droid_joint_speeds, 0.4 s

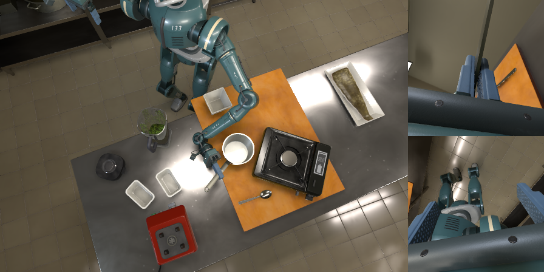R joints 161 35 -117 84 144 -115 47, 332 -208 506, -1 0 -100, 0 -100 0, 110. L joints 70 60 -103 87 -15 -92 -137, 550 550 135, 52 84 11, 25 -3 -97, 6. Torso joints 453. Camera 732 560 1343, -24 -14 -96, -51 86 1

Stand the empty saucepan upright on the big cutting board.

[0.00, 0.00, 0.00, 0.00, 0.00, 0.00, 0.00, 0.00, -0.01, -0.01, 0.00, -0.02, -0.02, -0.01, 0.03, 0.58, 0.000]
